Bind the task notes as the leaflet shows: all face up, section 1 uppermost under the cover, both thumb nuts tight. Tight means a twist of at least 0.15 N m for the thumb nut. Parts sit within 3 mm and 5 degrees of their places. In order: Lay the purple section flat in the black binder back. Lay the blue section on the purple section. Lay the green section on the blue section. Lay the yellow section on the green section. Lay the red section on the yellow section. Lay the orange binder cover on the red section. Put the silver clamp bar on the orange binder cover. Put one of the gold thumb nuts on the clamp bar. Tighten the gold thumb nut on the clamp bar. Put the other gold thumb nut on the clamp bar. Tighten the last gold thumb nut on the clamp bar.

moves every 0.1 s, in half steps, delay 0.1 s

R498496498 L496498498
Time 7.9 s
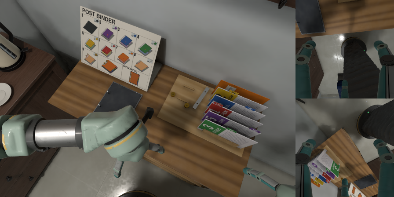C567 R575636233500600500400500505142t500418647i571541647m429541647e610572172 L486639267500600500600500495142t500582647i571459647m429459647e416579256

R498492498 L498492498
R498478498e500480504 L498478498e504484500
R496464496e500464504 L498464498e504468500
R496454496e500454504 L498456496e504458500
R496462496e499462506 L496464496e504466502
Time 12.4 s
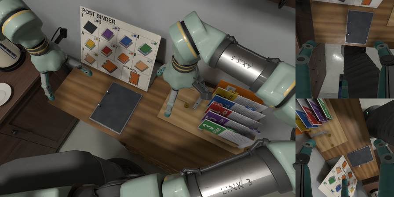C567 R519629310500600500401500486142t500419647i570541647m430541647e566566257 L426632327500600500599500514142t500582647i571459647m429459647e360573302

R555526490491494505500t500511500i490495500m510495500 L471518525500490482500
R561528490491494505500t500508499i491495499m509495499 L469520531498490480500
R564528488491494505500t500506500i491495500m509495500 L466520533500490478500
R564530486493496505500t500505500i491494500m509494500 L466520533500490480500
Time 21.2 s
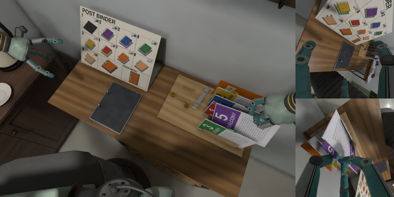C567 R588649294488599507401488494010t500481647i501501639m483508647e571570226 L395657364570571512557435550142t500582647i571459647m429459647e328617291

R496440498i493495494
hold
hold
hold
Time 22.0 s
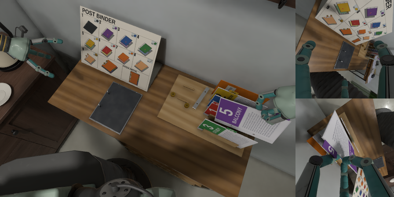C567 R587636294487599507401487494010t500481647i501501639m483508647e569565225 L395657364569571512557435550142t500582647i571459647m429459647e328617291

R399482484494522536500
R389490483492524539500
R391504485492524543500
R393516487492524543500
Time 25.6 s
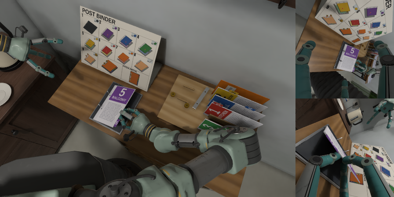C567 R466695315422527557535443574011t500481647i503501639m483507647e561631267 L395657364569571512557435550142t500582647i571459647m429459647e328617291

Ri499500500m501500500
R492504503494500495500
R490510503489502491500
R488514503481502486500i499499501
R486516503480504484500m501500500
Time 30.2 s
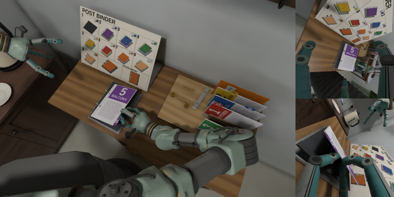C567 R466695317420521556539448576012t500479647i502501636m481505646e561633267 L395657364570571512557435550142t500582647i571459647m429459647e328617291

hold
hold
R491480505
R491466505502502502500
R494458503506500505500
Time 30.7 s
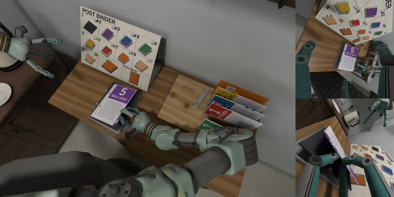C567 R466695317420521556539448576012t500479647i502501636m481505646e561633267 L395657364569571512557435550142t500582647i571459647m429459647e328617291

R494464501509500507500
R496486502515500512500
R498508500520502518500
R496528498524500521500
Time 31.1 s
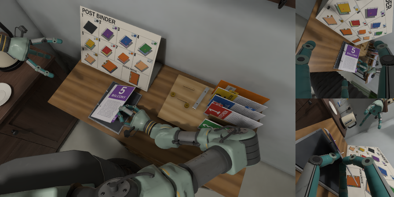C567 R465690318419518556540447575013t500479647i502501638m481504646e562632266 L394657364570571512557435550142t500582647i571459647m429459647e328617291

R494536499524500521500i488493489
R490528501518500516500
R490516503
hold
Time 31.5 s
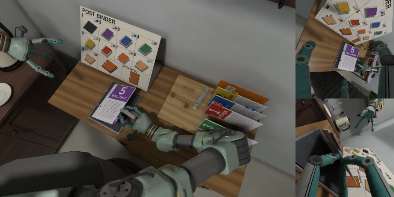C567 R466694317418502558546443568013t500480647i503502638m481504646e558640267 L395657364569571512557435550142t500582647i571459647m429459647e328617291

hold
hold
hold
Rt500501499i508504506m503505500
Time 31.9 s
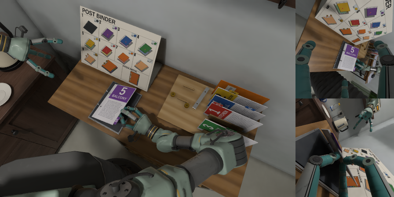C567 R466695317418499558548442567013t500480647i503503637m481504646e557641267 L395657364569571512557435550142t500582647i571459647m429459647e328617291

R487498507500500498500t500505498i509505507m508502498
R487500505493502491500t500509497i505502505m512499496
R492504499486502482500t500506498i501500503m507497497
R492506497479504474500t500502499i499499501m503499499
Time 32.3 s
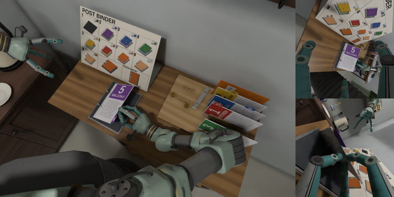C567 R465695318419501558547443567010t500486645i511507643m490506644e556641267 L394657364570571512557435550142t500582647i571459647m429459647e328617291

R492508499475504469500t500495502i504502504m494503503e516468506
R488510501473504469500i505502504
R486512501473504469500i505502505
R482512502473502469500t500499501
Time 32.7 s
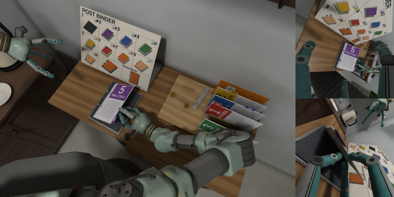C567 R466696317422520559541444572018t500483646i515510644m486508646e560636266 L395657364569571512557435550142t500582647i571459647m429459647e328617291

R480512502473502469500i502499504
R480510502478500476500i502499504
Ri502499503
Ri498499499
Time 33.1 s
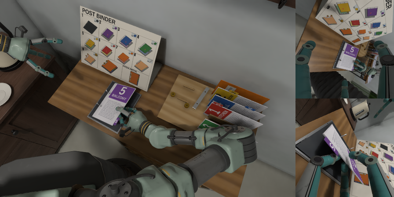C567 R463698318427538556534448579021t500482647i518510648m485508646e560633268 L394657364570571512557435551142t500582647i571459647m429459647e328618291

hold
hold
hold
hold
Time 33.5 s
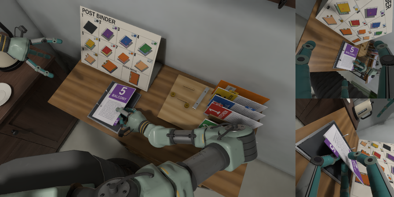C567 R464698317427540556533449580019t500482647i515509647m485508646e561632269 L394657364569571512557435550142t500582647i571459647m429459647e328617290

hold
R498498502
R498498502
hold
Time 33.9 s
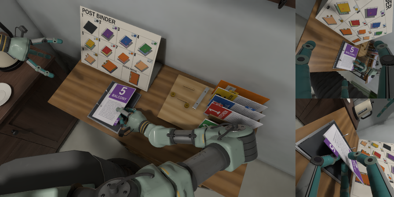C567 R464699317427541556533449580019t500482647i515509647m485508646e561632269 L394657364570571512557435550142t500582647i571459647m429459647e328617291

hold
hold
Ri487493494
Ri486492493
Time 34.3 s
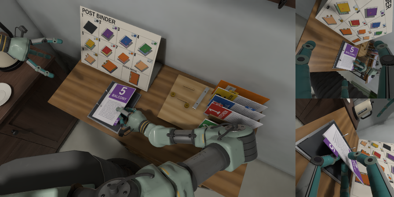C567 R464699317427540556533449580019t500482647i515508647m485508646e560632269 L395657364570571512557435550142t500582647i571459647m429459647e328617291

Ri487492492
Ri487493491
Ri487493490m501501500
hold
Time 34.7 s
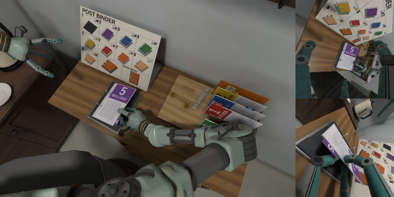C567 R464699317427541556533449580012t500482647i505503642m484507646e560632269 L394657364570571512557435550142t500582647i571459647m429459647e328617291

Ri487493490
hold
Rt500502499i488493491
hold
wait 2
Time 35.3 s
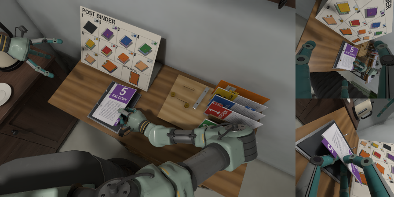C567 R464699317427541556533449580011t500481647i504502641m483507646e560632269 L395657364570571512557435550142t500582647i571459647m429459647e328617291

hold
R498496496
hold
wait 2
Ri491495492
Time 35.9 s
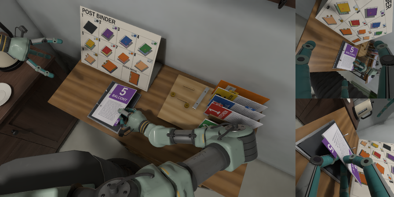C567 R464699317428541556533449580011t500481647i503502641m483507646e561632269 L395657364570571512557435550142t500582647i571459647m429459647e328617291

Ri488493490
hold
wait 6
R500480496
R500464496
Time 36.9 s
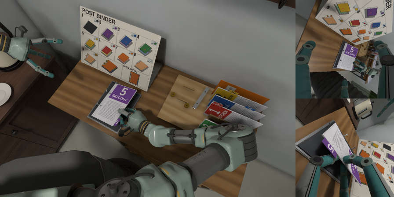C567 R464699317428541556533449580011t500481647i503502641m483507646e561632269 L395657364570571512557435550142t500582647i571459647m429459647e328617291

R502448496
R500448496504500502500
R498470498509500511500
R494500499516498520500
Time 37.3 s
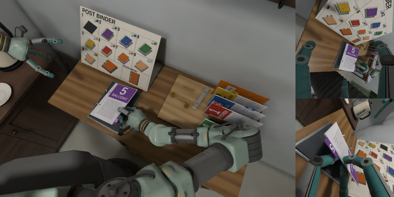C567 R464693317427540556533449579011t500481647i503502641m482506647e562628268 L395657364570571512557435550142t500582647i571459647m429459647e328617291

R494526503520498524500
R492534501521496526500
R492526499516496520500
hold
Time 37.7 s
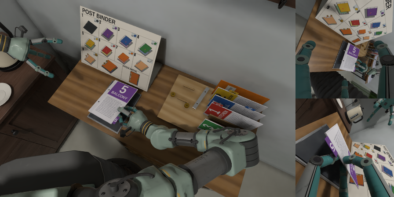C567 R464694318423527558538446575011t500481647i502501640m481505647e561634266 L395657364570571512557435550142t500582647i571459647m429459647e328617291

hold
hold
hold
hold
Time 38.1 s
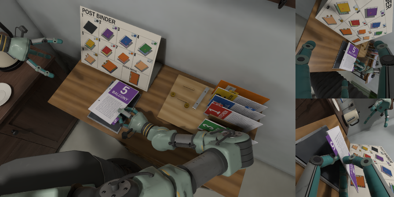C567 R463696318421521558540445574011t500481647i502501640m481505647e560637265 L395657364570571512557435550142t500582647i571459647m429459647e328617291

R496492498504496498500
R496488500508490497500
R496492502513482495500
R494500503515478493500
R494504501513482495500
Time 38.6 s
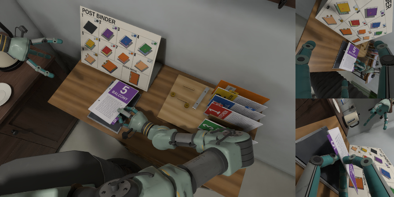C567 R463695318419520556536442573011t500481647i502501640m481505647e560636266 L395657364570571512557435550142t500582647i571459647m429459647e328617291

R494502501508488497500
hold
hold
hold
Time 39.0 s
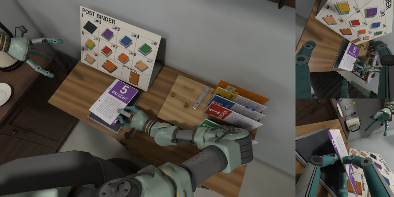C567 R463696318416519550529438573012t500481647i502501639m480504647e559636268 L395657364569571512557435550142t500582647i571459647m429459647e328617291

hold
R496492502504496502500
R498490502506490503500
R495494506508482505500
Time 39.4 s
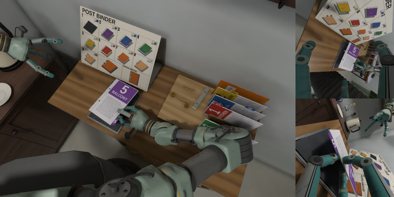C567 R463696318415519550529438573012t500481647i502501639m480504647e559636268 L395657364570571512557435550142t500582647i571459647m429459647e328617291

R493500507507478507500
hold
hold
hold
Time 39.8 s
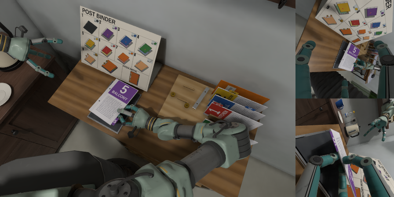C567 R462696318410515541523436573012t500481647i502500639m480503646e558635272 L395657364569571512557435550142t500582647i571459647m429459647e328617291

R494496503502498500500
hold
hold
R496490502
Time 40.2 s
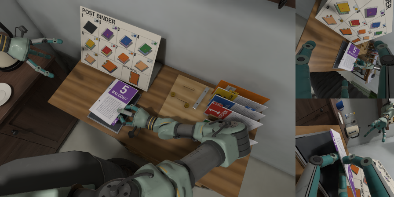C567 R462696318410515540522436573012t500481647i502500639m480503646e558635272 L395657364570571512557435550142t500582647i571459647m429459647e328617291

R498482500
R500472500
R498468498
R498474498
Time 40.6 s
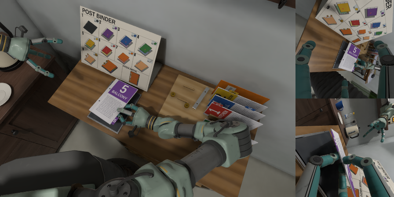C567 R462694318410515540522436573012t500481647i502501639m479503647e558634272 L395657364570571512557435550142t500582647i571459647m429459647e328617291

hold
hold
hold
hold
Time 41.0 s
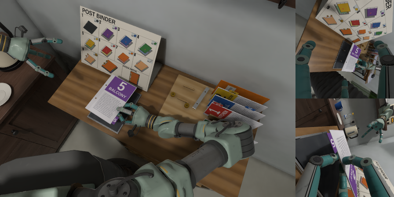C567 R462691318410515540522436573011t500481647i501501639m480505647e559632271 L394657364570571512557435550142t500582647i571459647m429459647e328617291

R498510498498496500500
R498522500498492498500
R496534500496490498500
R496536500496490496500
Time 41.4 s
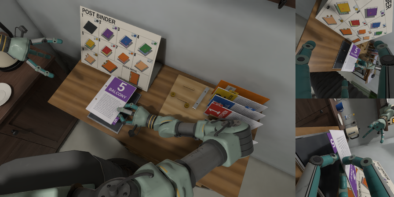C567 R462693318409515539521436574011t500481647i501501639m480505647e559632272 L395657364570571512557435550142t500582647i571459647m429459647e328617291

R498528500
hold
hold
R498498496500498500500
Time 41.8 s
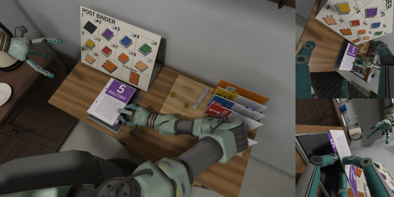C567 R462698318408517535517437576011t500481647i501501639m480505647e556634275 L395657364570571512557435550142t500582647i571459647m429459647e328617291

hold
hold
hold
R496504500
R496510500
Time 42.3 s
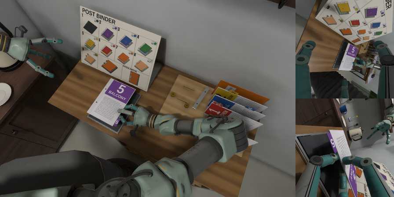C567 R462698318408517534516437576011t500481647i501501639m480505647e556634275 L395657364570571512557435550142t500582647i571459647m429459647e328617291

R496514500
R496514500
R496512500500502498500
R496512500499502494500
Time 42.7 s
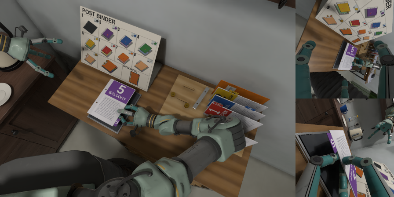C567 R462700318408517534516437576011t500481647i501501639m480505647e555635276 L395657364570571512557435550142t500582647i571459647m429459647e328617291

R496514500492502483500
R494514499487500474500
R494508499488500477500
hold
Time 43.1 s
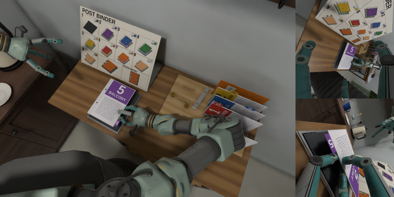C567 R461703319409524534513439578011t500480647i501500639m480505647e555635276 L395657364570571512557435550142t500582647i571459647m429459647e328617291

hold
R496498500
hold
hold
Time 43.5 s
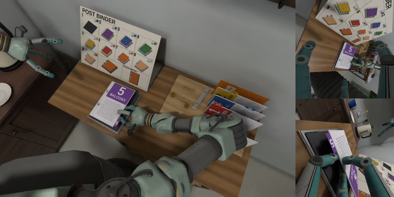C567 R461704319411531533509440580012t500481647i501501639m480505647e556633277 L395657364570571512557435550142t500582647i571459647m429459647e328617291

hold
hold
R498498496
hold
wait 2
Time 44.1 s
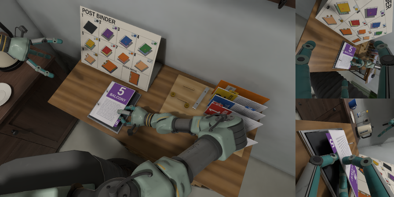C567 R461704319411531533508440580012t500481647i501501639m480505647e556633277 L395657364570571512557435550142t500582647i571459647m429459647e328617291

Rt500502499i493495494m503502499
Rt500501500i497498498m501501500
Rt500499500i500500501m500501500
Rt500499500i500499500m501501500
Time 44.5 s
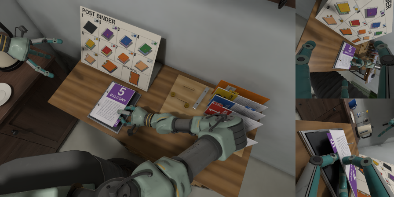C567 R461704319411531533508440580012t500481647i501501639m479504647e556633277 L395657364570571512557435550142t500582647i571459647m429459647e328617291

Rt500501500i499500500
R500496496t500501500
R502496496i499499499
R507494493
R515492491i499499498
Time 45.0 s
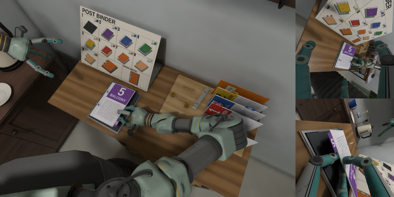C567 R461704318411531533509440580014t500480648i502502640m479504647e556633276 L395657364570571512557435550142t500582647i571459647m429459647e328617291

R523488488t500501499i498498498m502501500
R527486487
R532480483500498500500
R543462476510492497500t500501500i498498498m502501500
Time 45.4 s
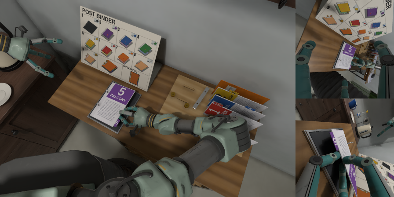C567 R464703317411532533508440580013t500480647i502501639m479505647e558631275 L394657364570571512557435550142t500582647i571459647m429459647e328617291

R558438466521486492500i499500499
R571416459531480489500i502501501
R581402456536476486500t500501500i508505506m502501500
R589396457538472482500i511507507m503502500
